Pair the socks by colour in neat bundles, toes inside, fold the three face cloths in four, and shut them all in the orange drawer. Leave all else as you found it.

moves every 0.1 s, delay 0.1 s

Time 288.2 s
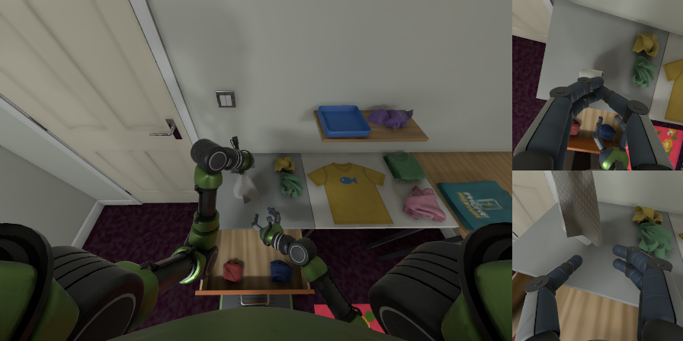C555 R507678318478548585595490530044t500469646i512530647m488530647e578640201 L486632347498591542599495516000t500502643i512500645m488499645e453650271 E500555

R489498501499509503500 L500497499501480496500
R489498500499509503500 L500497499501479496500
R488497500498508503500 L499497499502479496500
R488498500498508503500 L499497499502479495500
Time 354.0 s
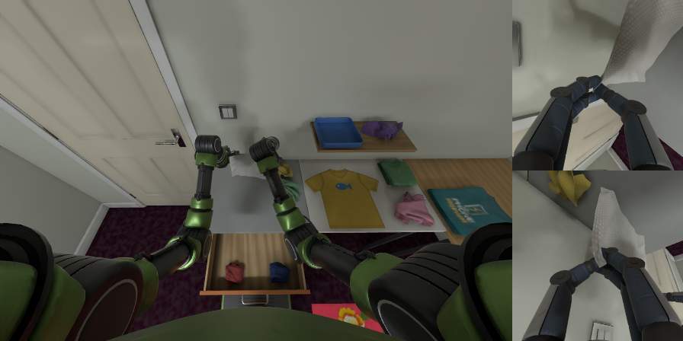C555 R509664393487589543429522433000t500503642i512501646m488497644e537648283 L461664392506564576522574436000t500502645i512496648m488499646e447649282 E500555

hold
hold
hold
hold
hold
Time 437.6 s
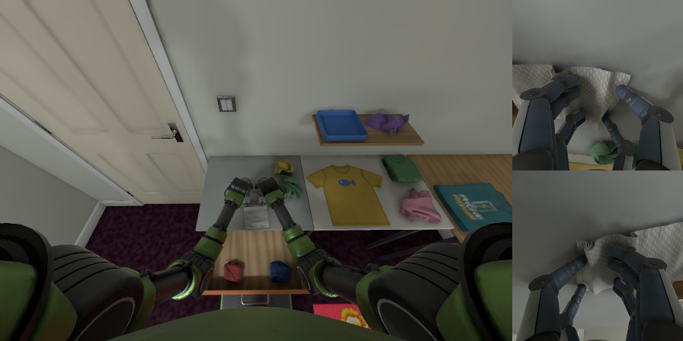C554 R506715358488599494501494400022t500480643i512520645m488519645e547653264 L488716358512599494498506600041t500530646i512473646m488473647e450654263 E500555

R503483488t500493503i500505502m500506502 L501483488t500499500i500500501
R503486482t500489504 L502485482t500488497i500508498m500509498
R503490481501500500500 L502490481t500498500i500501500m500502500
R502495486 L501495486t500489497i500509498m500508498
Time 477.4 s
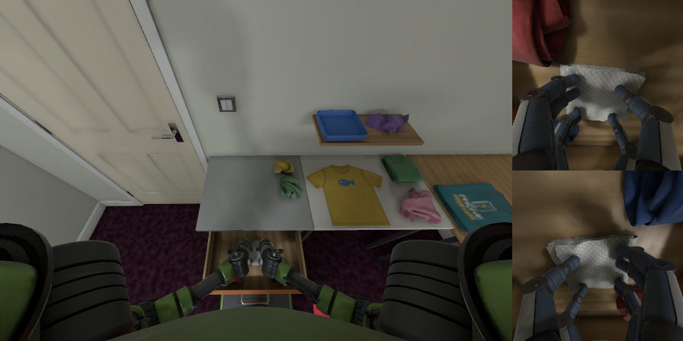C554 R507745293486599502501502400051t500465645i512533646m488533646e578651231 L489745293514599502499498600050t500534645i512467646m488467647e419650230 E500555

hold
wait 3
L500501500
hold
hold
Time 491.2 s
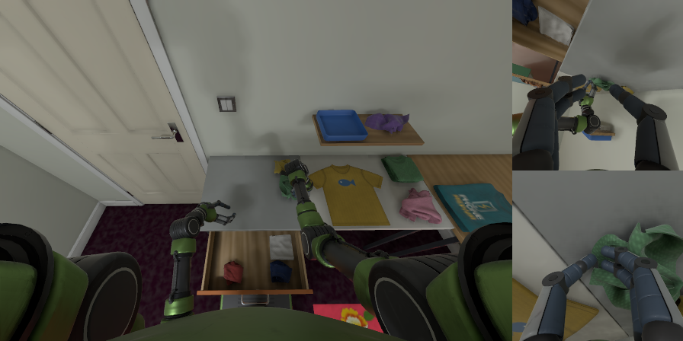C554 R560717363499600500408499540004t500491646i512513646m488511646e551647285 L469687327569567527454513588034t500526646i512475647m488475647e448648211 E500555

Rt500506499i500495500m500495500
Rt500506499m500495500
Ri500495500m500495500
R501501499t500502500i500494500m500499500
Rt500501499
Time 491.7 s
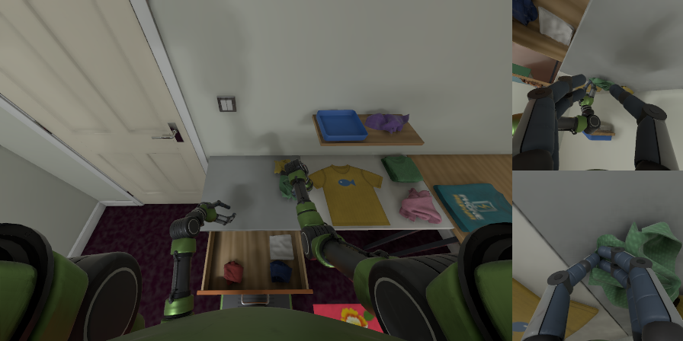C554 R560716363499600500408499540000t500494647i512508647m488508648e551647285 L469687327569567527454513588034t500526646i512475647m488475647e448648211 E500555

R501502499i500493499
Rt500503499i500495499m500498499
Rt500514493i500490495m500489495
Rt500525486i500483490m500481491
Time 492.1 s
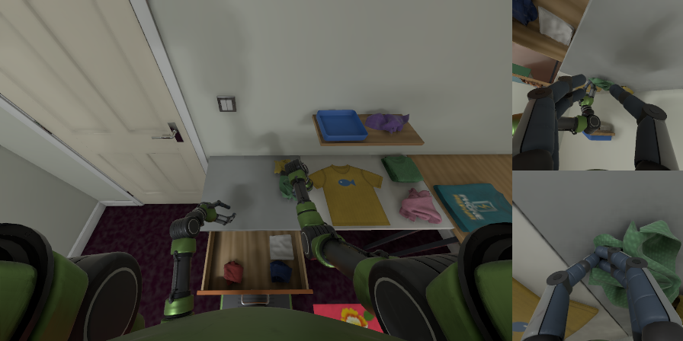C554 R561716363499600500408499540000t500495646i512505647m488508647e551647285 L469687327569567527454513588034t500526646i512475647m488475647e448648211 E500555

Rt500531478i500476485m500475486
R500500499t500529480i500478487m500477487
R500501499t500527481
Rt500525482
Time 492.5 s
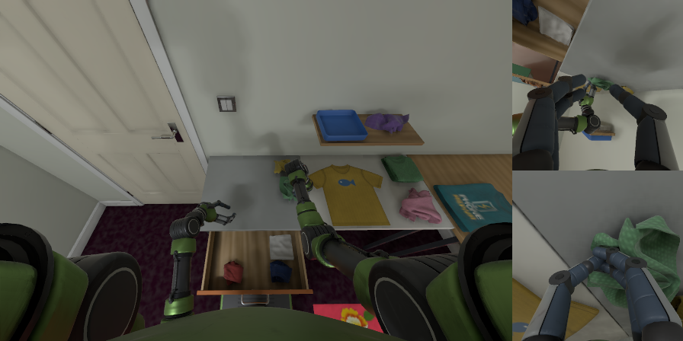C554 R561717363499600500408500540000t500501643i512501645m488506646e551647285 L469687327569567527454513588034t500526646i512475647m488475647e448648211 E500555

hold
hold
R500501499
Ri500481489
hold
hold
R500502499
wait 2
R500498499
R500494499
R500490499
R500487499t500524483
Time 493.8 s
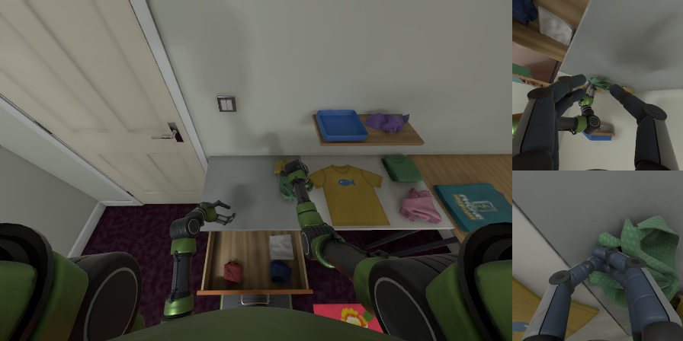C554 R561716363499600500408499540000t500501643i512501645m488506646e551647285 L469687327569567527454513588034t500526646i512475647m488475647e448648211 E500555

R500487499
R500487499
hold
hold
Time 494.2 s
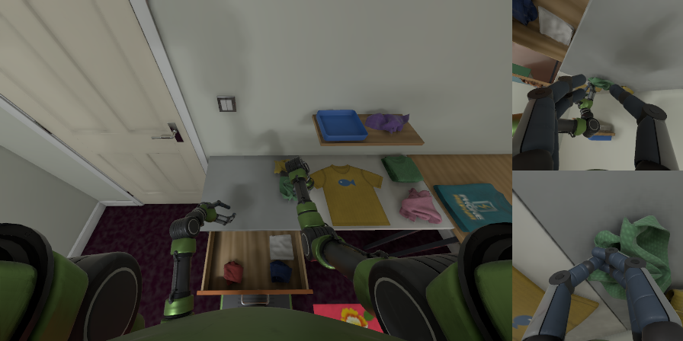C554 R560712363499600500408499540000t500501643i512501645m488506646e551647284 L469687327569567527454513588034t500526646i512475647m488475647e448648211 E500555

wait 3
Rt500513491i500492494m500487492
Rt500490500i500511500m500505498
Rt500476502i500518501m500518500
Rt500476503i500523502m500520501
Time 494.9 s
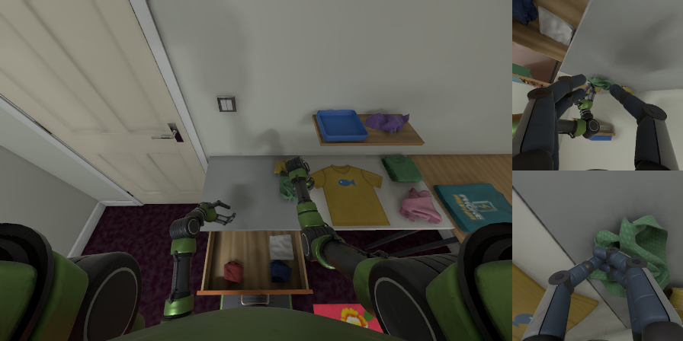C554 R561711363499600500408499540000t500498642i512504644m488507644e551647284 L469687327569567527454513588034t500526646i512475647m488475647e448648211 E500555

Rt500479503m500517502
hold
R500499499
hold
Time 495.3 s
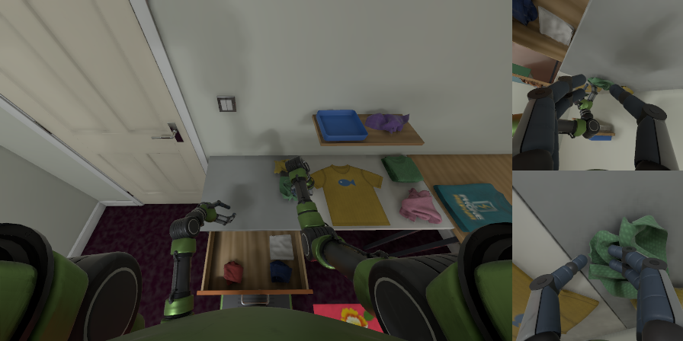C554 R561711363499600500408499540034t500474645i512525646m488525646e551647284 L469687327569567527454513588034t500526646i512475647m488475647e448648211 E500555

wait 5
R501500499500498500500t500505500i500496500m500496500
R502501498500495499500
R504502498500491499500i500496500m500496500
R505503497500488499500t500503500i500496500m500496500
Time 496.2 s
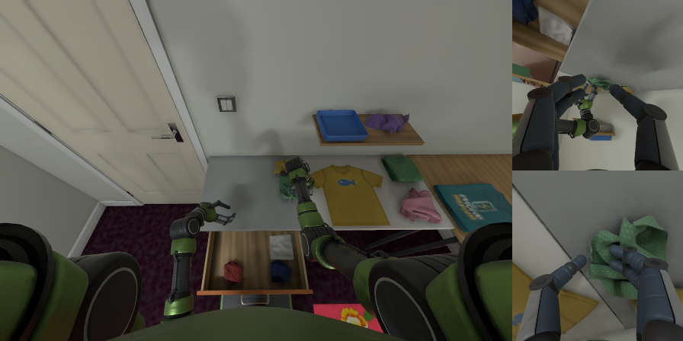C554 R561712363500600500407500538030t500476645i512524646m488524646e551648284 L469687327569567527454513588034t500526646i512475647m488475647e448648211 E500555

R505505497501487500500t500504499m500498500
R505506497501488500500t500512496i500491498m500491498
R504508497500492500500t500503500i500498500m500498500
R503508498t500509497i500493498m500493498
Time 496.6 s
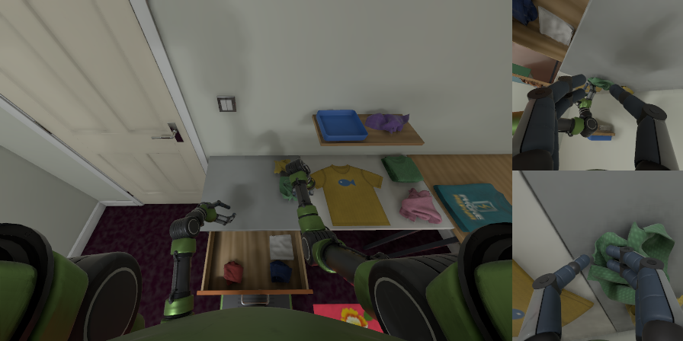C554 R562713362500600500403500525020t500482644i512519646m488520646e552649281 L469687327569567527454513588034t500526646i512475647m488475647e448648211 E500555

R501507499t500494502i500503501m500502501
R500506499
hold
Rm500502501
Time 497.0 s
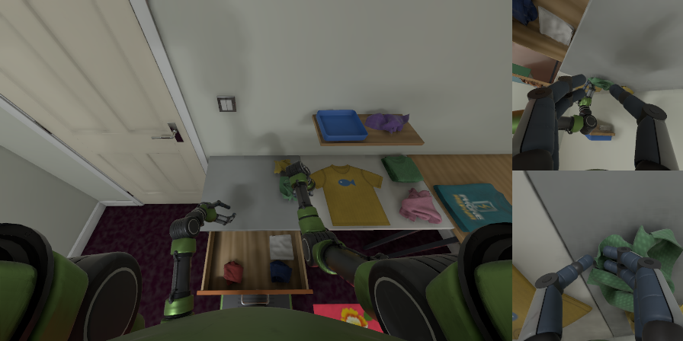C554 R563716362500600500402500522019t500482645i512518646m488517646e552649280 L469687327569567527454513588034t500526646i512475647m488475647e448648211 E500555

R500500499
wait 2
R500500499
R500501499
R500502499
R500503499
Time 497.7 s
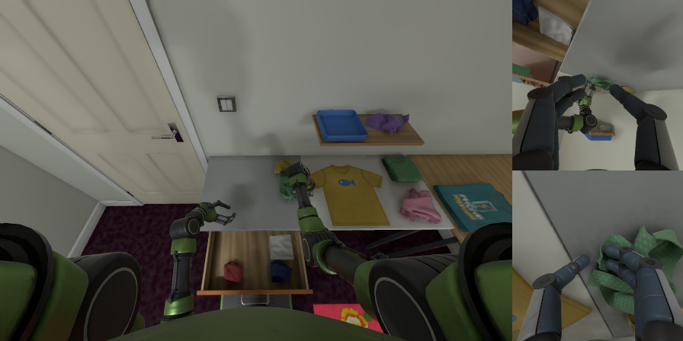C554 R563716362500600500402500522022t500480645i512519646m488518646e552649280 L469687327569567527454513588034t500526646i512475647m488475647e448648211 E500555

R500504499
R501503499
R501502499
Ri500501501m500502501
hold
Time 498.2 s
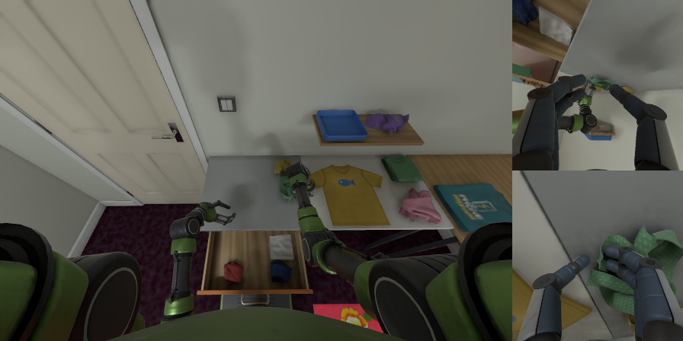C554 R563717362500600500402500522021t500480645i512519646m488518646e552649281 L469687327569567527454513588034t500526646i512475647m488475647e448648211 E500555

hold
Rt500504500i500496500m500496500
hold
Rt500504500i500496500
Rt500504500i500496500m500496500
Rt500504501i500496501m500497501
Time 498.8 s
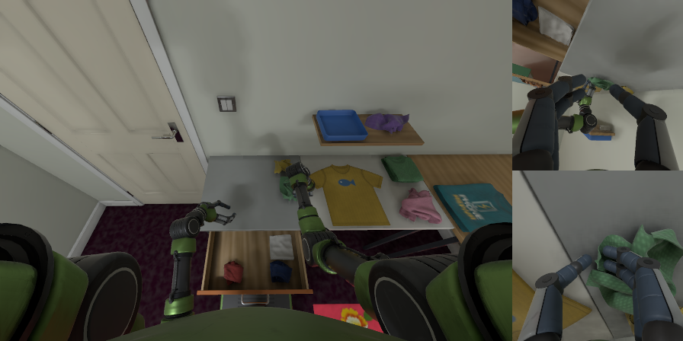C554 R563717362500600500402500522015t500483645i512515646m488515646e552649281 L469687327569567527454513588034t500526646i512475647m488475647e448648211 E500555

Rt500504501m500497501
Rt500505500i500496501m500497501
Rt500506499i500495500m500496500
R501502499t500506499i500495500m500495500
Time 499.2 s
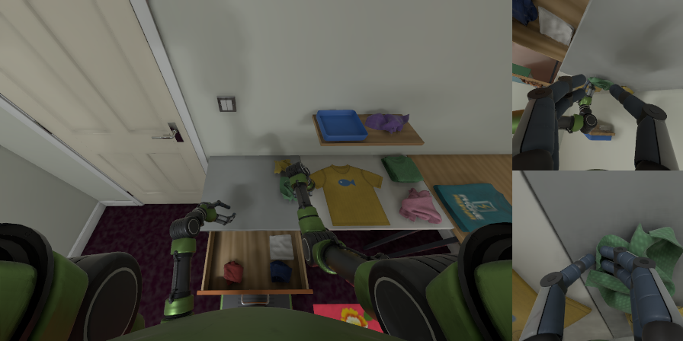C554 R563717362500600500402500522007t500488646i512512647m488512646e552649281 L469687327569567527454513588034t500526646i512475647m488475647e448648211 E500555

Rt500505500i500495500
Rt500504500i500496500m500496500
Rt500505500i500496500m500496500
Rt500506499i500495500m500495500
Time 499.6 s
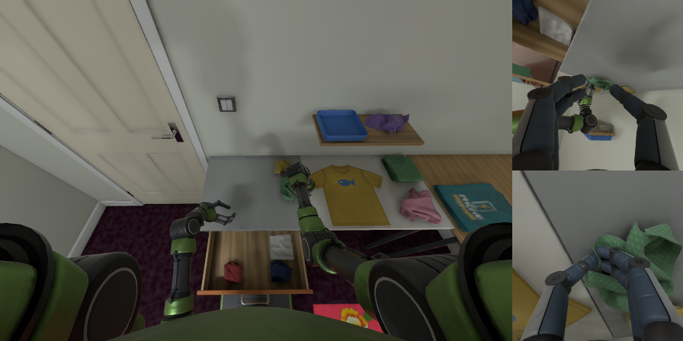C554 R563716362500600500402500522000t500493646i512506647m488507647e552649281 L469687327569567527454513588034t500526646i512475647m488475647e448648211 E500555

Rt500501499
R501502498t500507497i500495498m500495498
R501502498t500520489i500486493m500486493
Rt500530481i500478487m500479488
Rt500532478i500476486m500476486
Rm500477487
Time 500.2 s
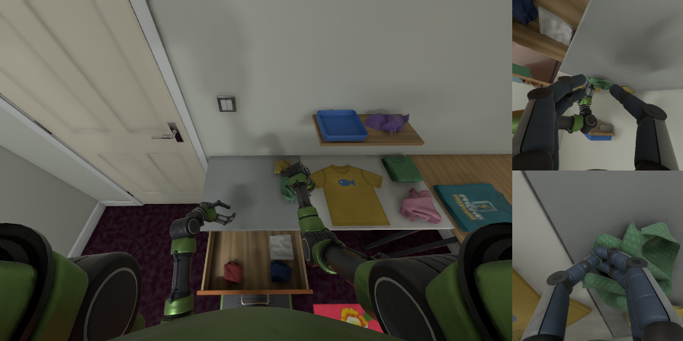C554 R563717362500600500402500522000t500496645i512503646m488505646e552649281 L469687327569567527454513588034t500526646i512475647m488475647e448648211 E500555

Rt500529480
R500501499
R500502499
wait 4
R499494498500499500500
R498486497500498500500
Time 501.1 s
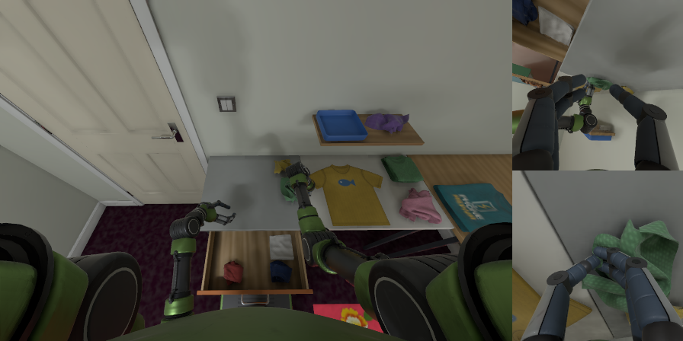C554 R563717362500600500402500522000t500497644i512503646m488505646e552649281 L469687327569567527454513588034t500526646i512475647m488475647e448648211 E500555

R496475496500497500500
R495466495501495500500t500528481
R492461494502493501500
R490459494503489502500
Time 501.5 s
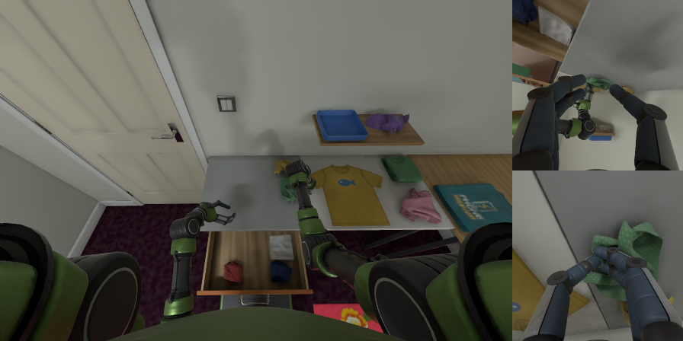C554 R561707361500600501401500517000t500497644i512503646m488505646e551650277 L469687327569567527454513588034t500526646i512475647m488475647e448648211 E500555

R489458495505486503500
R488459495507483503500
R487459495508482504500
R486460494509481504500
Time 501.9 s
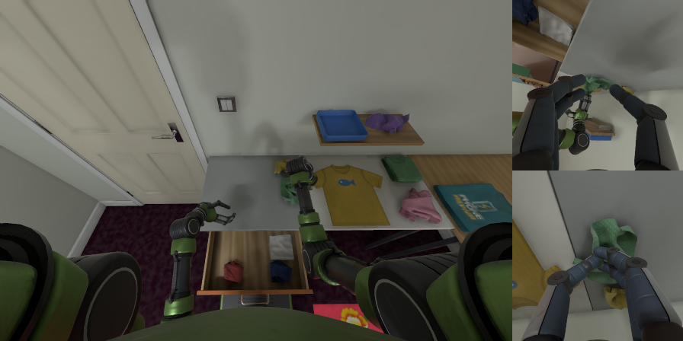C554 R558695360497600506400497502000t500497644i512503646m488505646e551652273 L469687327569567527454513588034t500526646i512475647m488475647e448648211 E500555

R486460494509481504500
R486461495509481504500
R485461495509481504500
R485461495509480504500
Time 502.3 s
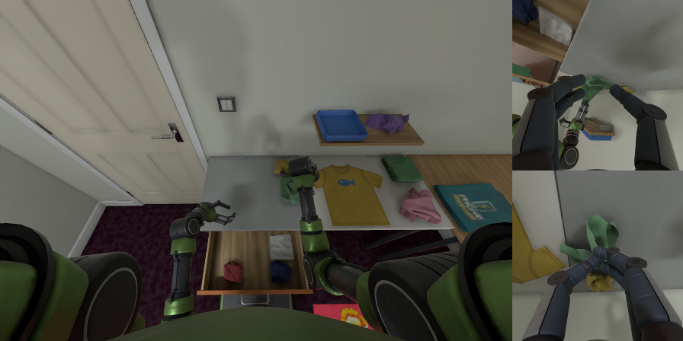C554 R553681359489598516403493478000t500498644i512503646m488505646e552653265 L469687327569567527454513588034t500526646i512475647m488475647e448648211 E500555

R485463495509480504500
R484465495508480503500
R483466495508480503500
R482468495508480502500
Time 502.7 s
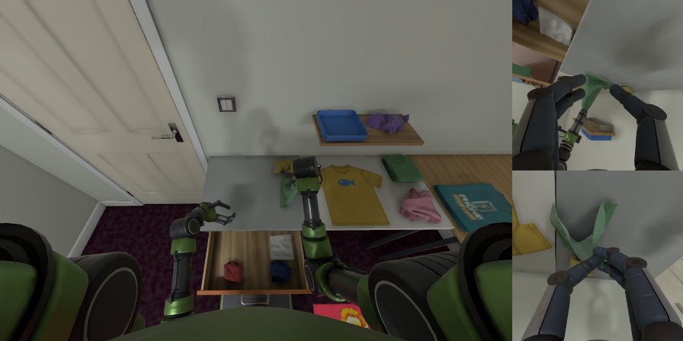C554 R547669357481596522411492456000t500498644i512503646m488505646e552654262 L469687327569567527454513588034t500526646i512475647m488475647e448648211 E500555

R481469495508480502500
R481470496507480502500
R480470495507480502500
R480470496507479502500
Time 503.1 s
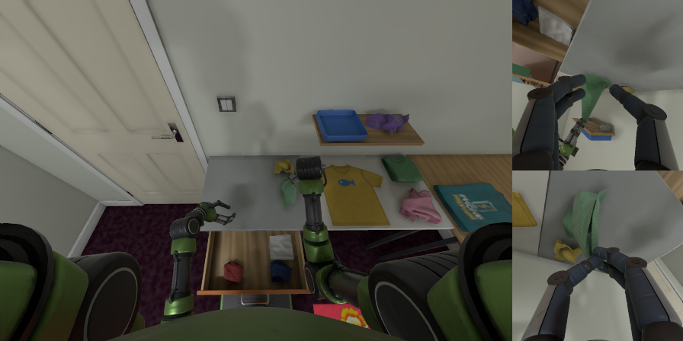C554 R541660356474594524423495437000t500498644i512503646m488505646e552654261 L469687327569567527454513588034t500526646i512475647m488475647e448648211 E500555

R480470496508479501500
R480471496508479501500
R480471496508480501500
R479472496508480502500
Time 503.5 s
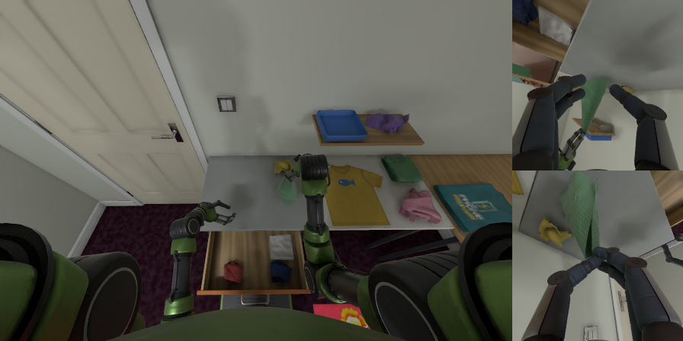C554 R534650356467591525440501420000t500498644i512503646m488505646e552654261 L469687327569567527454513588034t500526646i512475647m488475647e448648211 E500555

R478473496508480501500
R478474497509480501500
R479476497509481500500
R480477498509482500500
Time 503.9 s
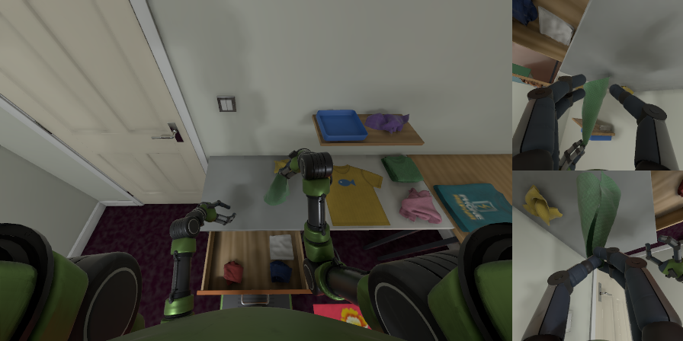C554 R527642355461588526459508409000t500498644i512503646m488505646e551654263 L469687327569567527454513588034t500526646i512475647m488475647e448648211 E500555

R483481498507486500500
R486485499505490500500
R491490499503494500500
hold
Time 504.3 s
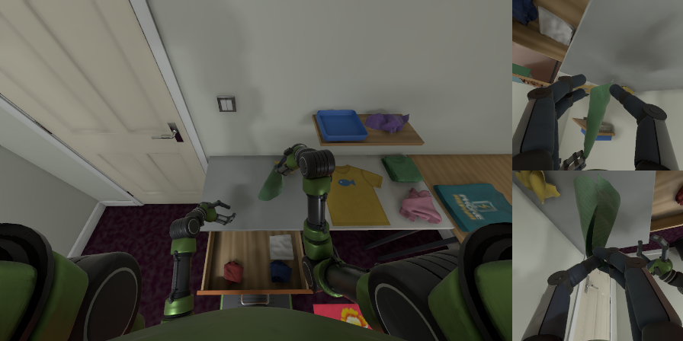C554 R522637355458587526470514406000t500498644i512503646m488505646e551653265 L469687327569567527454513588034t500526646i512475647m488475647e448648211 E500555

hold
hold
hold
hold
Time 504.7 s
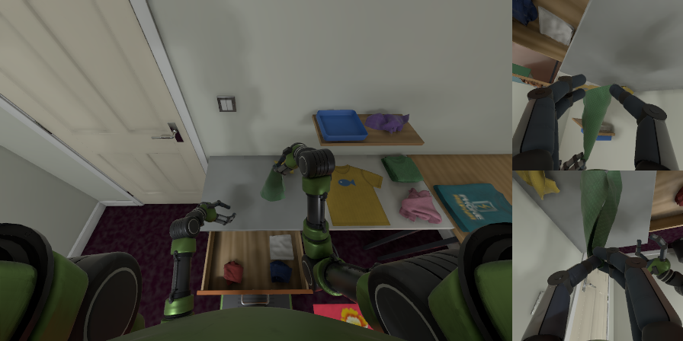C554 R521636355458587526472515405000t500498644i512503646m488505646e551653266 L469687327569567527454513588034t500526646i512475647m488475647e448648211 E500555

hold
hold
hold
hold
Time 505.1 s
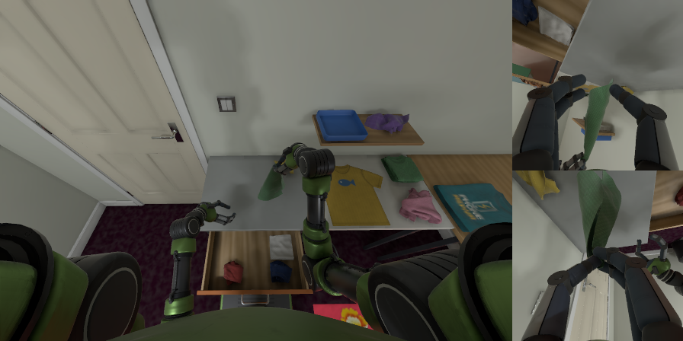C554 R521636355458587526472515405000t500498644i512503646m488505646e551653266 L469687327569567527454513588034t500526646i512475647m488475647e448648211 E500555

hold
hold
hold
hold
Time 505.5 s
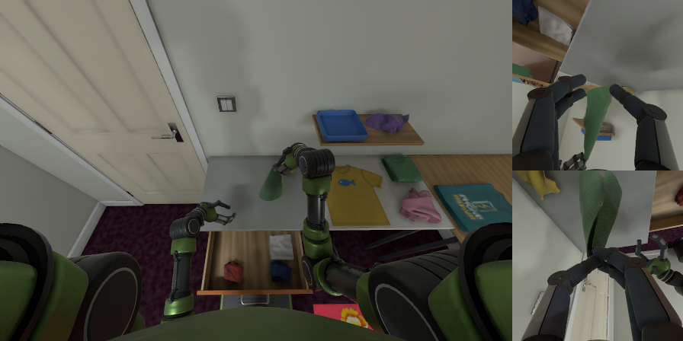C554 R521636355458587526472515405000t500498644i512503646m488505646e551653266 L469687327569567527454513588034t500526646i512475647m488475647e448648211 E500555

hold
hold
hold
hold
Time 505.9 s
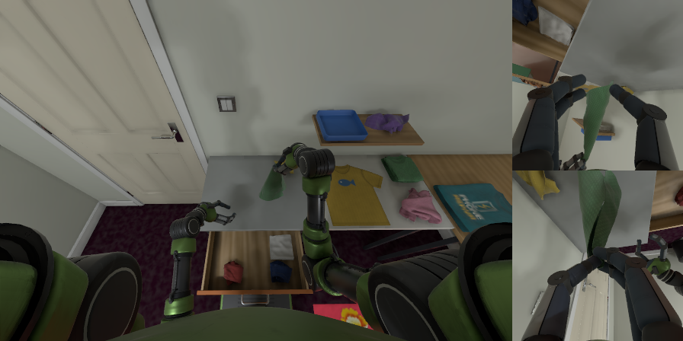C554 R521636355458587526472515405000t500498644i512503646m488505646e551653266 L469687327569567527454513588034t500526646i512475647m488475647e448648211 E500555

hold
hold
hold
hold
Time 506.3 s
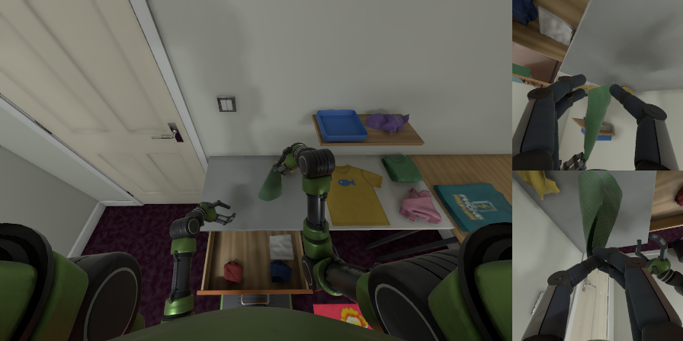C554 R521636355458587526472515405000t500498644i512503646m488505646e551653266 L469687327569567527454513588034t500526646i512475647m488475647e448648211 E500555

hold
hold
hold
hold
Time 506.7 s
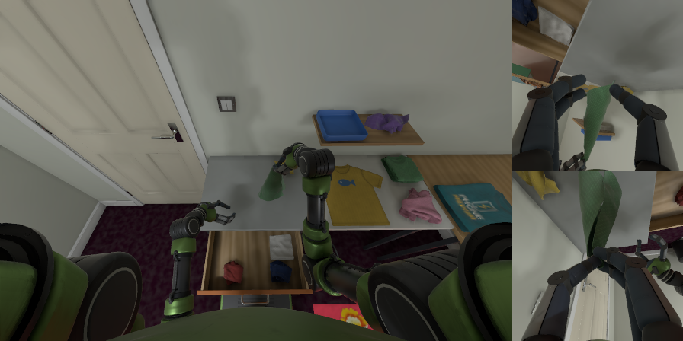C554 R521636355458587526472515405000t500498644i512503646m488505646e551653266 L469687327569567527454513588034t500526646i512475647m488475647e448648211 E500555

hold
hold
R501500499500502502500
R501500500499504503500
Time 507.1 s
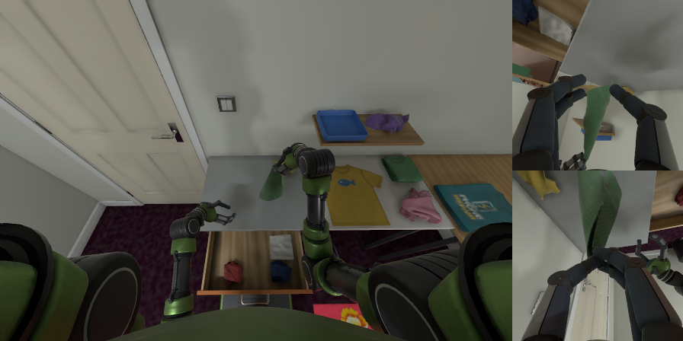C554 R521636355458587526472515405000t500498644i512503646m488505646e551653266 L469687327569567527454513588034t500526646i512475647m488475647e448648211 E500555

R502500501498509505500
R502499502497513506500
R502499503496516508500
R502499503496517509500
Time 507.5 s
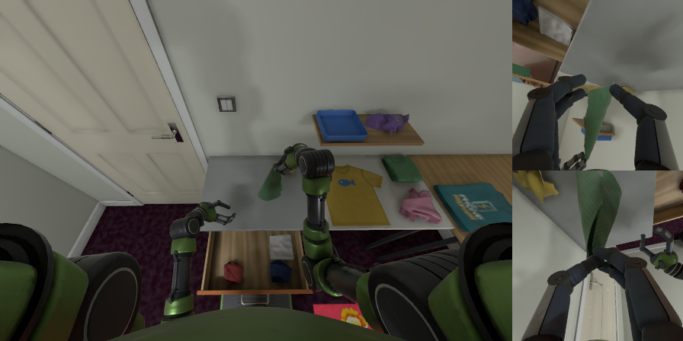C554 R522636356455585529459509409000t500498644i512503646m488505646e551653266 L469687327569567527454513588034t500526646i512475647m488475647e448648211 E500555

R502500504496518509500
R502500504495519509500
R502500504495519509500
R502499504495519509500
